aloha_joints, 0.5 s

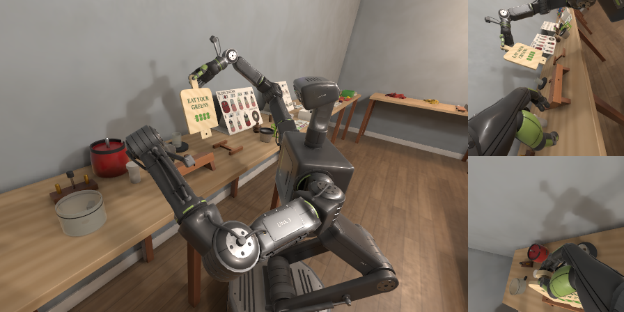R joints -23 119 57 79 127 -67 90, 508 -319 398, 35 88 -33, 75 -48 -46, 5, tips 15 35 124, 22 53 124, 5 56 124, -13 58 121, -27 53 108. L joints 93 43 -65 84 121 -75 -56, 512 113 173, 23 -25 -94, 13 97 -23, 50, tips 15 -14 124, 23 -79 126, 6 -79 125, -10 -40 66, -21 -39 60. Torso joints 224. Base. Camera 297 710 548, -1 -89 -45, -100 -4 8
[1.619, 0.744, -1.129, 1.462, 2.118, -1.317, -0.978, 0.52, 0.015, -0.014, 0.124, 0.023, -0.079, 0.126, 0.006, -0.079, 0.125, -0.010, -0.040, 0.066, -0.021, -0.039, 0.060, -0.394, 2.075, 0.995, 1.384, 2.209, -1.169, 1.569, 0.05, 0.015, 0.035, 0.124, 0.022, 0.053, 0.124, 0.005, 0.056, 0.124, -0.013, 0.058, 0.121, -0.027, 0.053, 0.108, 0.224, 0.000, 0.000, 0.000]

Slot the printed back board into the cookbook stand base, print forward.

[1.619, 0.747, -1.128, 1.465, 2.118, -1.316, -0.977, 0.53, 0.015, -0.014, 0.124, 0.023, -0.079, 0.126, 0.006, -0.079, 0.125, -0.010, -0.040, 0.065, -0.021, -0.039, 0.060, -0.572, 2.221, 0.960, 1.444, 2.170, -0.860, 1.631, 0.00, 0.022, 0.065, 0.110, 0.019, 0.040, 0.118, 0.004, 0.049, 0.121, -0.012, 0.054, 0.120, -0.027, 0.053, 0.108, 0.224, 0.000, 0.000, 0.000]
